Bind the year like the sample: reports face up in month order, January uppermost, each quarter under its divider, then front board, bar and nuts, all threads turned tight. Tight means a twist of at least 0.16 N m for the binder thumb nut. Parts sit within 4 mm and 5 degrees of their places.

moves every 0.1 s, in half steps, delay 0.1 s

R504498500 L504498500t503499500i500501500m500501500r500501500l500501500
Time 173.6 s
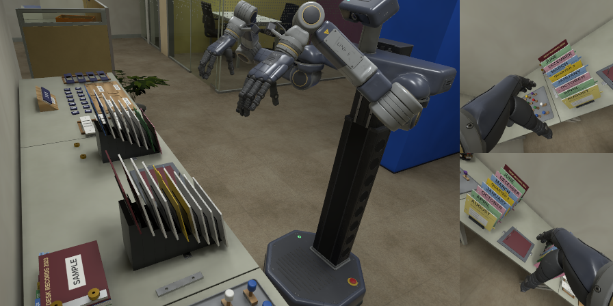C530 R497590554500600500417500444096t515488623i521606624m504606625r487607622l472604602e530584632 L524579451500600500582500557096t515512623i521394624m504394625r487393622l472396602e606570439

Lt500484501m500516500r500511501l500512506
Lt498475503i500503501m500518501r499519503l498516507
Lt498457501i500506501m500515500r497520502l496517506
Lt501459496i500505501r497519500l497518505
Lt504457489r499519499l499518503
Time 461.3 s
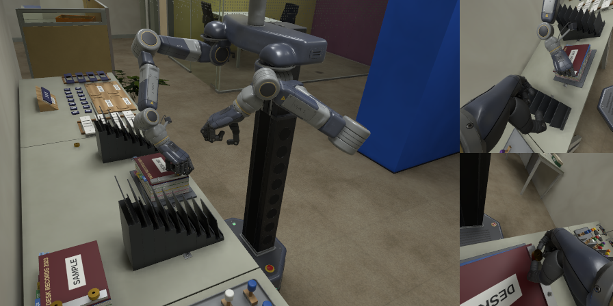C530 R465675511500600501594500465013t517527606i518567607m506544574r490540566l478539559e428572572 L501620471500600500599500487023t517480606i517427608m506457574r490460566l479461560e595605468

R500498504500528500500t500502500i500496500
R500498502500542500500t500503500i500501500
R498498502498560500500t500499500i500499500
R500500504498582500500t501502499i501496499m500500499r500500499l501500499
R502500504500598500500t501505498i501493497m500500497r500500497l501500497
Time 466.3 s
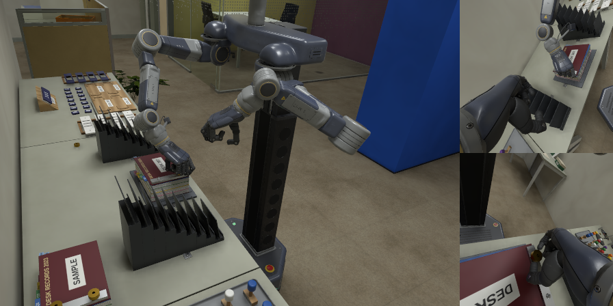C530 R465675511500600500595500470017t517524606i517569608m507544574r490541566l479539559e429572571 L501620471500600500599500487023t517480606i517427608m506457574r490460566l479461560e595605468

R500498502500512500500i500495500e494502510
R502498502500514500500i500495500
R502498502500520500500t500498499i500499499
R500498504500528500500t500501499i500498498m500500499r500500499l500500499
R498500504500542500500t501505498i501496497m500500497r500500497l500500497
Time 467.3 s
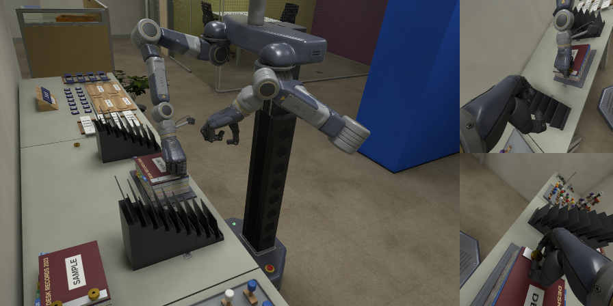C530 R465675511501600500538500407009t517529606i518562607m507544569r490541561l479540556e428564576 L501620471500600500599500487023t517480606i517427608m506457574r490460566l479461560e595605468

R500498502498608502500m500500497l500500498e510522472
R500500502500606502500m500500497r500501497l500500498e494558482
R500500502502606500500i501493497m500500497l500500498e494582480
R502500504502608500500
R502500502502608502500t500505497m500501498r499501498l500501499
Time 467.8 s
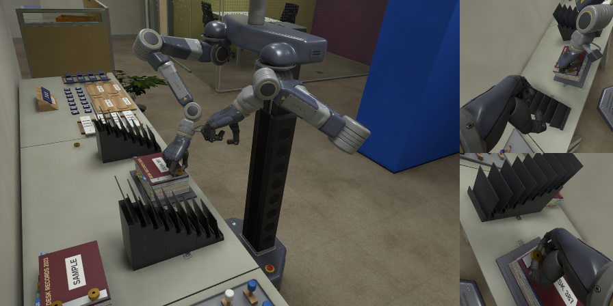C530 R464675511501600499441500420009t518529607i518563608m507544564r491541557l479540552e430572569 L501620471500600500599500487023t517480606i517427608m506457574r490460566l479461560e595605468

R502500502502610502500e541566445
R502500502500610500500e545556449
R502502500500610500500
R502500500500610500500e545542461
R502500500500606500500e543526465
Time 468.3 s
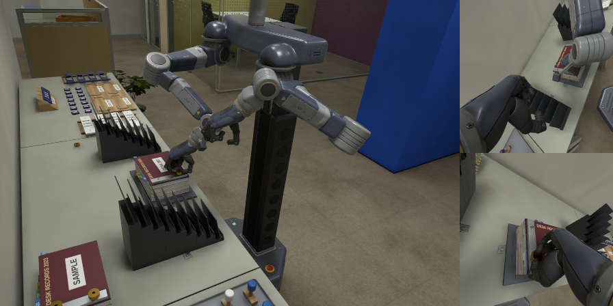C530 R465675512500600500401500510009t517529606i518563608m507545563r490542556l478541552e439589557 L501620471500600500599500487023t517480606i517427608m506457574r490460566l479461560e595605468

R500500500500568500500
R500500502500526500500
hold
hold
R498500500500488500500t500504498i501495497r500501500l500500499
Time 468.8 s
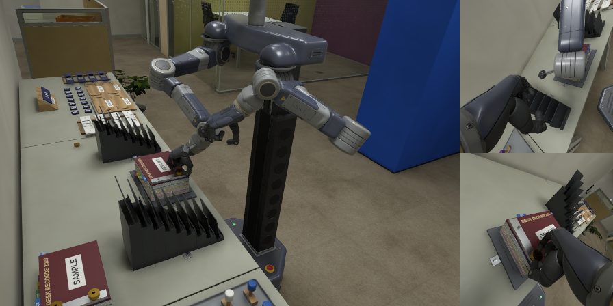C530 R465675512500600500413500550009t517529606i518563608m507545563r490542556l478541552e445593552 L501620471500600500599500487023t517480606i517427608m506457574r490460566l479461560e594604467

R498500500500472500500t500501499i500498499l500500499
R498500500500446498500t500499500i500501500r500499500l500500501
R498500500500422498500t500498500i500501500r500499500l500500501e476468518
R496500500498404500500t500496501i500502500
R498500502498396500500t499495501i500503500e463452533
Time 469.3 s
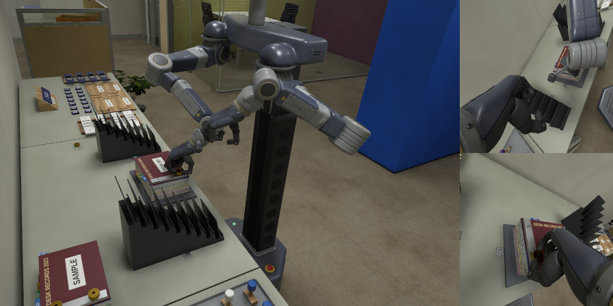C530 R465675511500600500400500504012t518527607i517565608m507545563r490542556l478541552e442589555 L501620471500600500599500487023t517480606i517427608m506457574r490460566l479461560e595604468

R500500504500392500500t498494500i499507500m500499505r500499502l501498502e461444541
R500500502500390500500i499505500m500498507r500499506l501499503
R502498502500390500500t500499499m500498508l500499504
R502498500500390498500m500500506l500500503e461456567
R502498500500390498500r500500502e473448558
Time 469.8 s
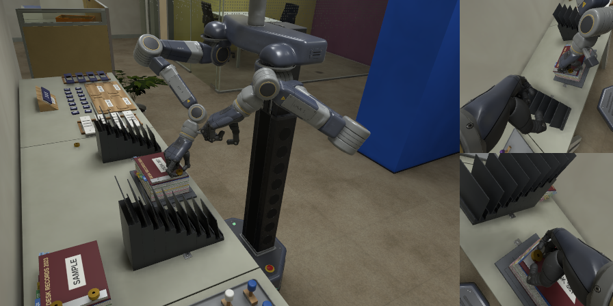C530 R465675512500600501446500416020t516521607i517571608m507543571r490541562l478540555e431576568 L501620471500600500599500487023t517480606i517427608m506457574r490460566l479461560e595605468

R500498500498392498500t500501500m500501502r500500502l501500502e489446538
R500498498498392498500r500500502
R500498498498390498500m500500501r500500502l500500502
R502496498498390498500r500500502l500500502
R502496498498392498500e508510480
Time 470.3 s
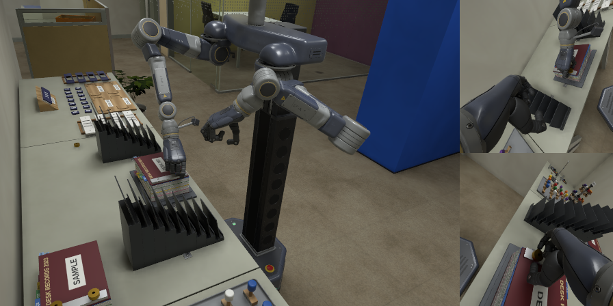C530 R465675511500600500545500411020t517522607i517571608m507544574r490541565l478540558e429563575 L501620471500600500599500487023t517480606i517427608m506457574r490460566l479461560e595605468

R504498498500392498500e496544486
R502500504502398500500l501499501e492564488
R498500506502438500500
R498500504500480500500
hold
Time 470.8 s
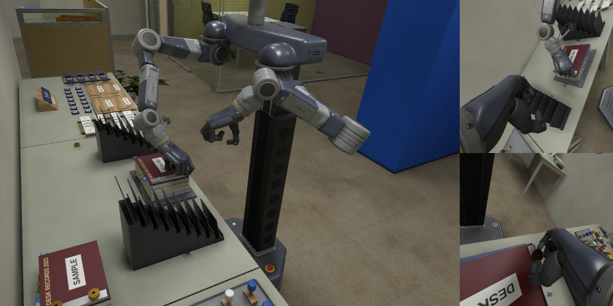C530 R465675511500600500595500470019t516523607i517571608m507544574r490541566l479539560e429572571 L501620471500600500599500487023t517480606i517427608m506457574r490460566l479461560e595605468

R504498502500500500500
R502498502
hold
Rt501504500i501495500
R500500504500504500500t501505500e494508508
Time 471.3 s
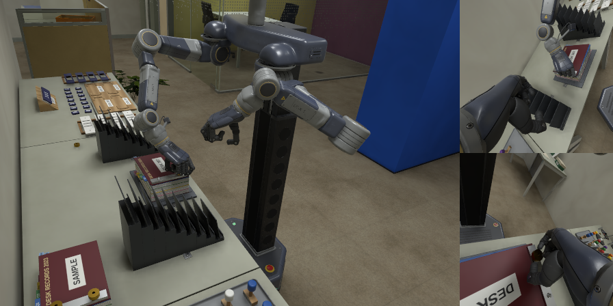C530 R465675511500600500596500470019t516523607i517571608m507544574r490541566l479539560e429572571 L501620471500600500599500487023t517480606i517427608m506457574r490460566l479461560e595605468

R502500504500508500500i501495500e492508512
R502498502500512500500i500495500e492508512
R502498502500514500500t500502500i500500499
R500498504500520500500t500502500e490504518
R500498502500528500500t500498499i500498499e486506526
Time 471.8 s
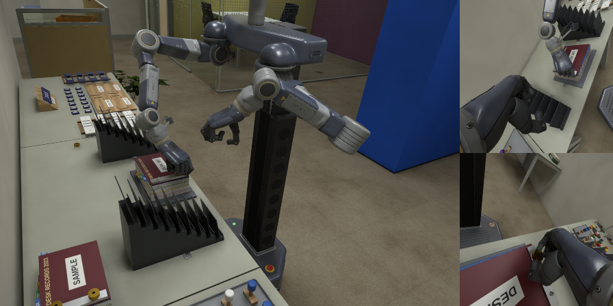C530 R465675511500600501592500461011t517528607i517566608m507544574r490541566l479539560e427573573 L501620471500600500599500487023t517480606i517427608m506457574r490460566l479461560e595605468

R500498502498542500500t500501499i501495499m500500499r500500499l500500499
R500500504498558500500t500504498i501492498m500500497r500500497l500500497
R500500504500582502500t501507498l501500497
R502498502500600500500i501493497m500500497r500500497
R502498502500604500500t501506498i501493497m500500497r500500497l501501497
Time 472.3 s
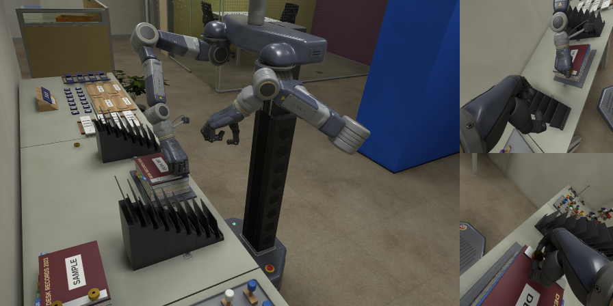C530 R465675511500600500556500417010t517528606i518564607m507544571r490540563l479539557e426568578 L501620471500600500599500487023t517480606i517427608m506457574r490460566l479461560e595605468

R500498500498602500500t501507498m500500497e541468449
R500498500498604500500m500500497r500500497l500500498e517512468
R500500504500608502500t501506497i501493497m500500497r500500497l500500498e490556486
R502500504502608502500e486594488
R502500504502610500500m500500497r500501497l500501498e500604476
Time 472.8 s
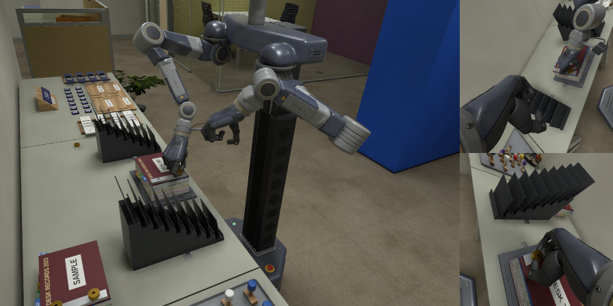C530 R465675511501600499460499408009t517529607i518563608m507544566r490540559l479539554e431566569 L501620471500600500599500487023t517480606i517427608m506457574r490460566l479461560e595604468

R502500504502610500500
R502500504502610500500e539566447
R502500504502610500500m500501498r499501499l500501499
R502500504502608502500t500503499i501494498e547552455
R502500504500608502500t500504498r500501499l500501499e549538457
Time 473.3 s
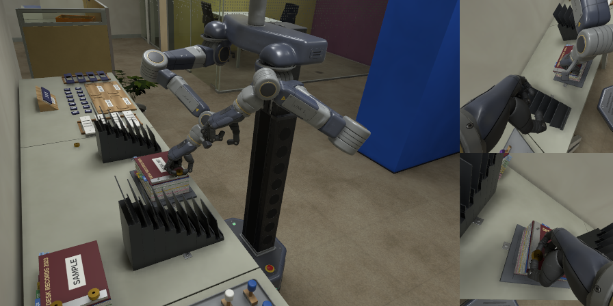C530 R465675511501600500401501488009t518529606i518563608m507544563r490542557l478541552e437588559 L501620471500600500599500487023t517480606i517427608m506457574r490460566l479461560e595605468

R502500504500606500500i501493497r500502499e541530467
R502500504500572500500t500506497
R502500504500528500500i502492496
hold
Rt499503499i501494498
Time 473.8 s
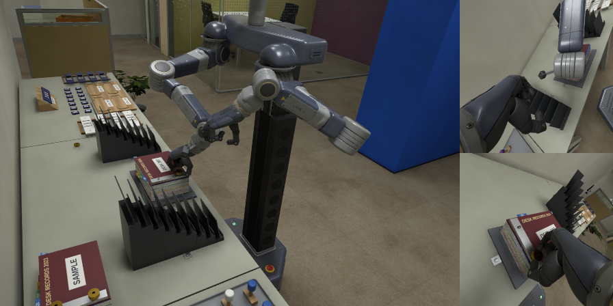C530 R465675512500600500413500550010t518529606i518563608m507545563r490543556l478542551e445595553 L501620471500600500599500487023t517480606i517427608m506457574r490460566l479461560e594605467

R500500504500498500500i500495498
R500500502500490500500t500501499i500498499
R500500504500478500500t500500499i501500500
R500500504500452500500t500498500i501501500
R498500502498426500500t499496501i500503500e480470514
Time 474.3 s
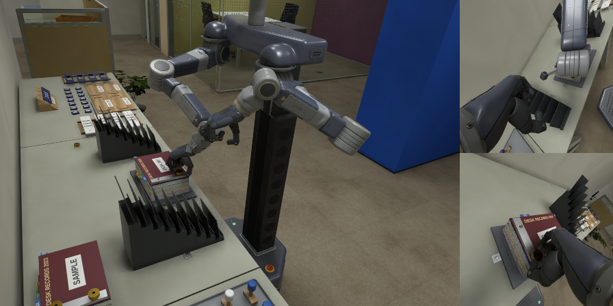C530 R465675512500600500408500538011t519528606i518564608m507545563r490543556l478542551e444595553 L501620471500600500599500487023t517480606i517427608m506457574r490460566l479461560e595605468

R498498502498408500500t499495501i499504499
R500498502500398500500t499494500i499506500m500499504r500498504l500499503e466450529
R500500500500392500500t499497499i499504500m500499506r500499503
R500498500500390500500t499499499m500500506r500498507l501498506e457446551
R500498502500392500500m500500506r500500504
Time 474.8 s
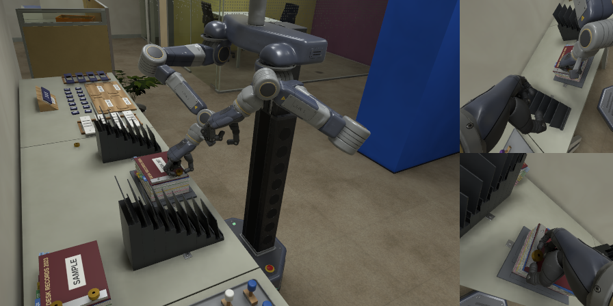C530 R465676511500600500414500449020t517522606i517571608m507544567r490542559l478541554e435584561 L501620471500600500599500487023t517480606i517427608m506457574r490460566l479461560e595605468

R500498502500392498500m499500506r500500504l500500503
R500498500498392498500r500500502l500500502e469450561
R500498500498392498500r500500502
R500498498498392500500m500500501
R498498496498392500500r500499501l501500501
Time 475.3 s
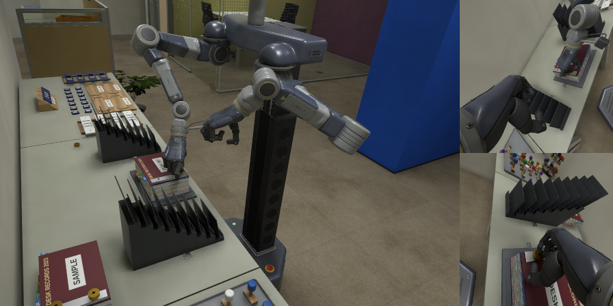C530 R465676512500600501490501400020t517522606i517571608m506544574r490541564l478539558e427569576 L501620471500600500599500487023t517480606i517427608m506457574r490460566l479461560e595605468

R500496498500390498500r500499501
R502494496500390498500e516496472
R502496496498392498500r500499501e496538488
R500500502500394498500e490566490
R498500506502428500500e494552492
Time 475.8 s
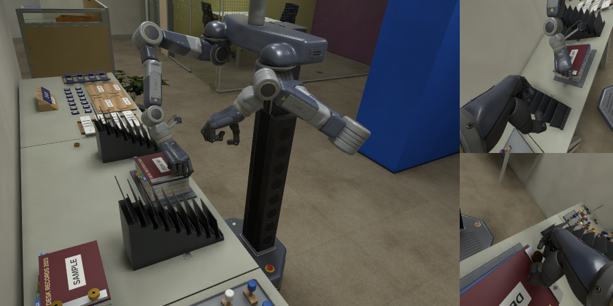C530 R466675510500600499581500441020t517522606i517571608m506544574r490540565l479539559e430566572 L501620471500600500599500487023t517480606i517427608m506457574r490460566l479461560e595605468

hold
R504498502500496500500
hold
Rt500502500i500497500
R500500502500504500500t500505500i500495500
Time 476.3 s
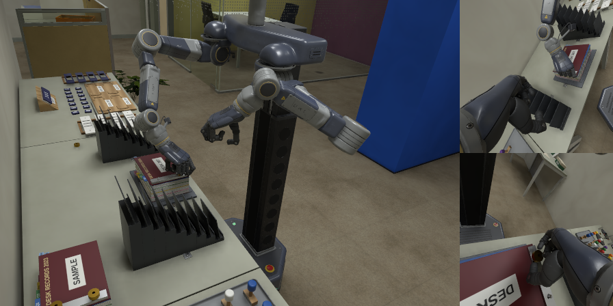C530 R465675511500600500595500470020t517522606i517571608m506544574r490540566l479539559e429572571 L501620471500600500599500487023t517480606i517427608m506457574r490460566l479461560e595605468

R500500502500508500500i500495500
R500498504500510500500i501495500e492506512
R500498504500512500500t501502500i501495500e488508520
R502500504500518500500t501502500i501495500
R500500504500526500500t501503500i500501500e488504522
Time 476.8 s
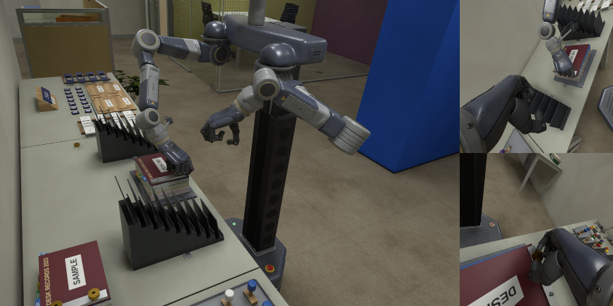C530 R465675511500600500592500462011t517527606i518564608m506544574r490540566l479539559e428573573 L501620471500600500599500487023t517480606i517427608m506457574r490460566l479461560e595605468

R500498502500540500500t500500499i500498499
R500498502498556500500t500502498i500495497m500500498r500501498l500500499
R500500502498576500500t500505498i501492497m500500497r500500497l500500497
R502498502500594500500i501493497m500500497r500500497
R502498502500604500500t501506498i502492497m500500497r500500497l501500497
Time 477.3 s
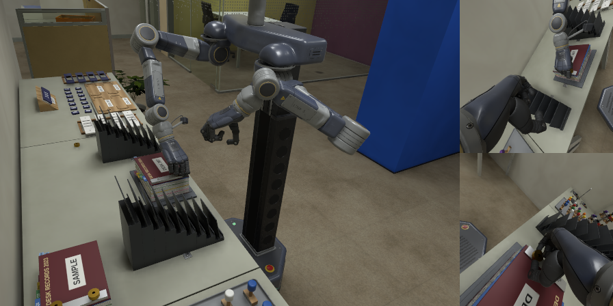C530 R465676511501600500559500420010t517528606i518563608m506544572r490540564l479539557e426569578 L501620471500600500599500487023t517480606i517427608m506457574r490460566l479461560e595605468

R500498502498606500500i501492497m500500497r500500497e541464451
R500496500498606500500m500500497r500500497l501501498e523502462
R500498502500608502500m500500497r500500497l500500498e496550482
R500500504502606502500e486590490
R502500506502606500500m500500497r500501497l500500498
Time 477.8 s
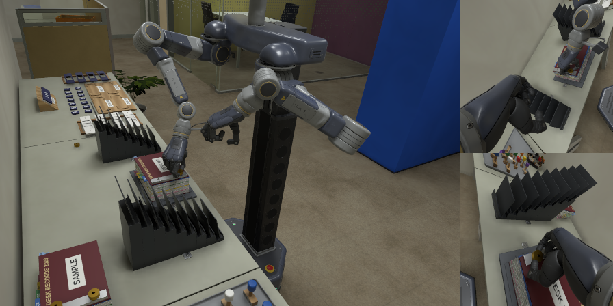C530 R465675511501600499473499404009t518529607i518563608m506544568r490540560l479540554e431566569 L501620471500600500599500487023t517480606i517427608m506457574r490460566l479461560e595605468

R502500506502606500500e529564448
R502500504502606502500m500500497l500501498
R504498504502606502500e543558449
R502498504500606502500m500501498r499501499l500501499e543554457
R502500504500606500500e543550463
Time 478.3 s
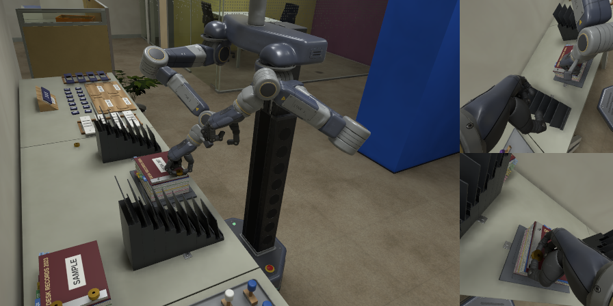C530 R465675511500600500404500472009t518529606i518563608m506544564r490541557l479541552e437585559 L501620471500600500599500487023t517480606i517427608m506457574r490460566l479461560e595605468

R504500504500604500500
R504498504500570500500t499505497r500502499l500501500
R502498504500526500500
hold
hold
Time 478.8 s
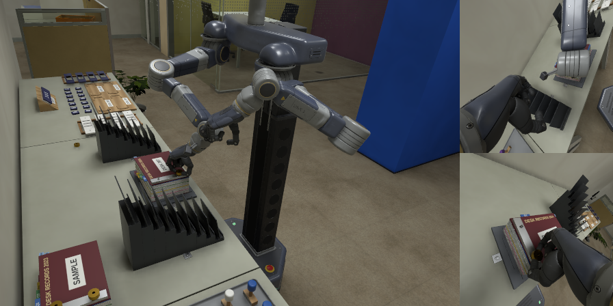C530 R465675511500600500410500543009t518529606i518563608m506545563r490543556l478542551e444594553 L501620471500600500599500487023t517480606i517427608m506457574r490460566l479461560e595604468

R502500504500492500500t499503499i501495498e500490498
R502500504500486500500t500501500i500499500
R502498504500478500500t500499500i500501500
R500498504498470500500t500497500i500502500
R500500502498454500500t499496499i500503499
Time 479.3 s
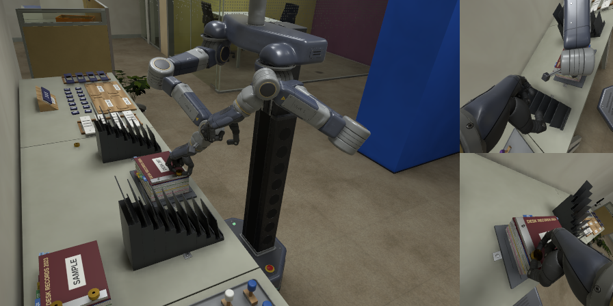C530 R466675512500600500405500532011t519529607i517565609m506545563r490543556l478542551e444593553 L501620471500600500599500487023t517480606i517427608m506457574r490460566l479461560e595604468

R498500502500440500500t499493500i499506499m500500502r500499501l500499501e480470514
R498498502500426500500t499496500i499506499m500499506r500499502l500500503
R498498500500414500500t499498500i499503500m500498507r500498506l500499504e468458529
R500498502498410500500i500501500m500499507r500499504l501498506
R498498502498410500500m500500505r500499507e465454541
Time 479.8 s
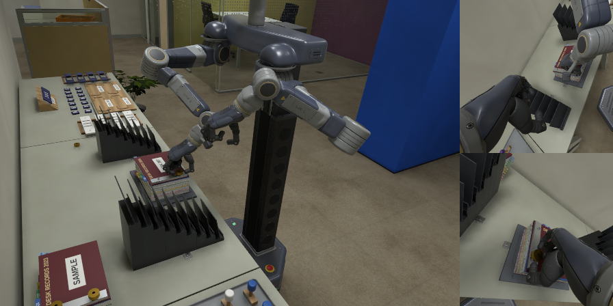C530 R465675511500600500406500467020t517522606i517571608m506543569r490541560l478541555e438585558 L501620471500600500599500487023t517480606i517427608m506457574r490460566l479461560e595605468

R498500502500410500500m500501504r500499505l500500502
R500500502500410500500r500499503l500500502e453484569
R500498502500410498500r500500502e449502585
R500498502500410498500r500500501e461492575
R500498500498410498500l501499501
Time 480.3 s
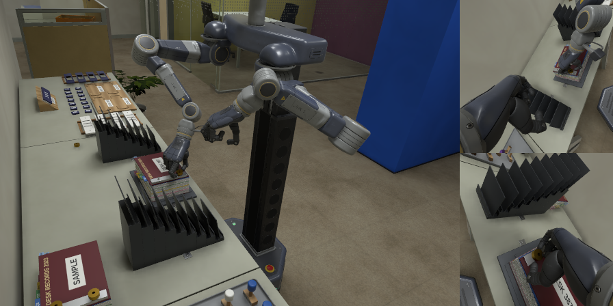C530 R465676512500600501456501410020t517523606i517571608m506544574r490540565l478540559e426578574 L501620471500600500599500487023t517480606i517427608m506457574r490460566l479461560e595605468

R500498498498418498500
R498496498498450500500
hold
R500500500500498498500
R500500502
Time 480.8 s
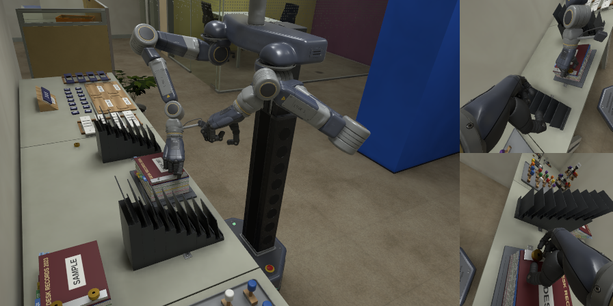C530 R465675511500600500512500401020t517523606i517571608m506544574r490540566l479539560e425569580 L501620471500600500599500487023t517480606i517427608m506457574r490460566l479461560e595605468

hold
Rt500504500i500496500
R502498502498504500500t500505500i500495500
R502498502498508500500i500495500
R500500502500512500500i501495500
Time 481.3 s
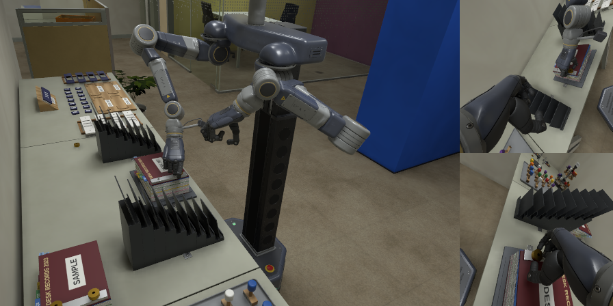C530 R465675511500600500510500401014t517526606i517568608m506544574r490540566l479539560e424570580 L501620471500600500599500487023t517480606i517427608m506457574r490460566l479461560e595605468

R500500502500514500500t500501500i500497500
R502500502500520500500t500502500i500500499
R500500504500528500500t500500499i500498498l500500499
R500500504500546500500t501502499i501495498m500500498r500500497l500500498e496538500
R500500502500560500500t501504498i501493498m500500497l501500497
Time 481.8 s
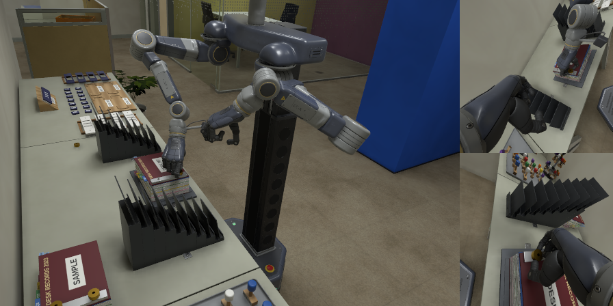C530 R465675511500600500493500400012t517528606i517566607m506544574r490540566l479539560e423575582 L501620471500600500599500487023t517480606i517427608m506457574r490460566l479461560e595605468

R502498502500556502500m500500497r500500497
R500498504500542502500t501506498i501493498m500500497r500500497l501501497e508528480
R500498504500522500500m500500497r500500497
Rt501506498m500500497r500500497l500500498
Ri501493498m500500497r500500497l500500498
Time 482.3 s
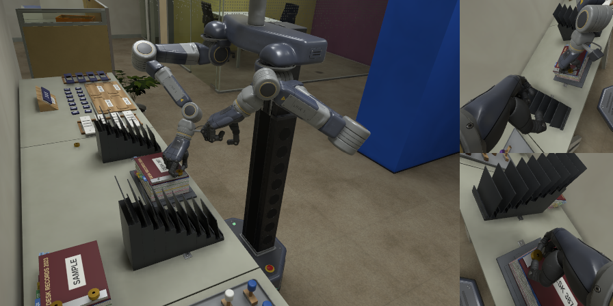C530 R465675511501600500453500412009t517529606i518563607m506544569r490540561l479540555e424584578 L501620471500600500599500487023t517480606i517427608m506457574r490460566l479461560e595605468

Rm500500497l500500498
Rm500500497r500501497l500501498
hold
Rm500501498l500501498
hold
Rt500508496i501491496r499502499l500501499
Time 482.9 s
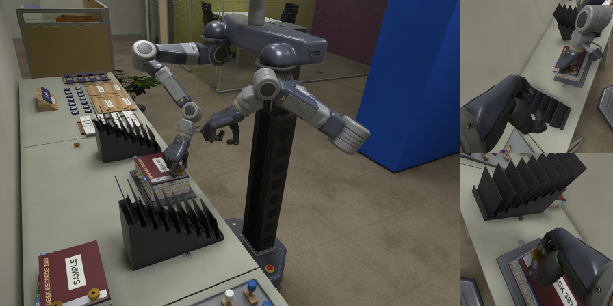C530 R465675511500600500453500412009t518529606i518563608m506544564r490541557l479541552e424584578 L501620471500600500599500487023t517480606i517427608m506457574r490460566l479461560e595605468

Rt501514493i503485492r499502500l500501500
Rt502518490i504482489
Rt502518490r500501500
Rt502520490i504481490r500501499
Rm500500499
R502498502500502500500
R502500502500512500500
R502500502500522500500
R502500502500526500500e510512480
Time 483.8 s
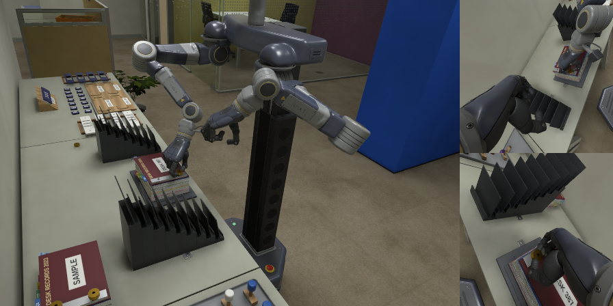C530 R465675511500600500450500414008t517530606i518562608m506545563r490543556l478542551e425585578 L501620471500600500599500487023t517480606i517427608m506457574r490460566l479461560e595605468

R502500502500528500500
R502500502500528500500
R502500502500526500500
R502500502500526500500
R502500502500526500500
